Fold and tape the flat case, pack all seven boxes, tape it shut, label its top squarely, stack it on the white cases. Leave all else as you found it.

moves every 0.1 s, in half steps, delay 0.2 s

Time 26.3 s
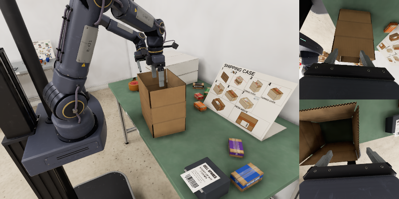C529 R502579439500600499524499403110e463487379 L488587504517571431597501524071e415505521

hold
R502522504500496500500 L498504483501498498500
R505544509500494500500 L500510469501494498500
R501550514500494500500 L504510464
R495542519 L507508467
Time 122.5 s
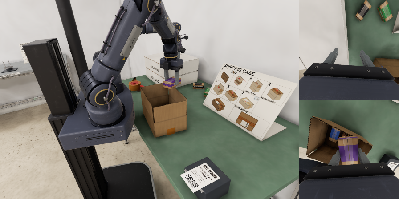C529 R520592461500600500572500430053e494492399 L542595575500600500527500404071e464531565

B493534464
B492544454
B491552446
B490559438
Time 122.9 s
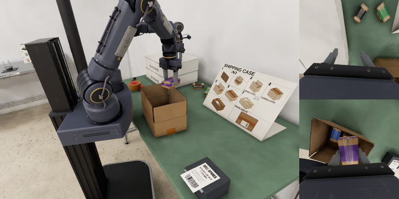C529 R518592462500600500567500426053e488492402 L547595574500600500520500402071e469531571

B490563434
B490565431
B490565432
B491560437
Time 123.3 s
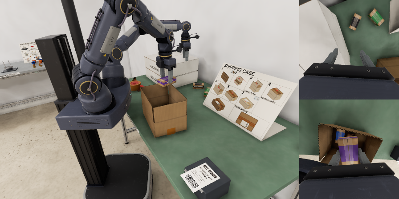C529 R513592470500600500551500414053e470492420 L564595574500600500500500400071e489531588

B491556441
B492547450
B493538460
B495527471
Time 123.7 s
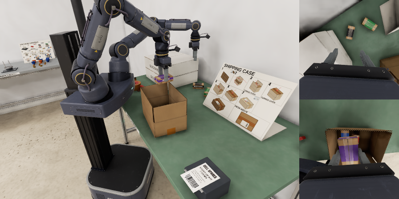C529 R510592477500600500536500407053e461492432 L578596571500600499484499401071e503531595

B497515485
hold
L497496497
hold
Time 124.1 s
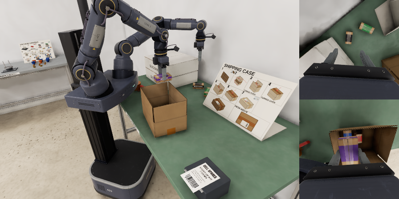C529 R509592481500600500527500404053e455492440 L585596569500600500475500403071e513531599

hold
hold
hold
hold
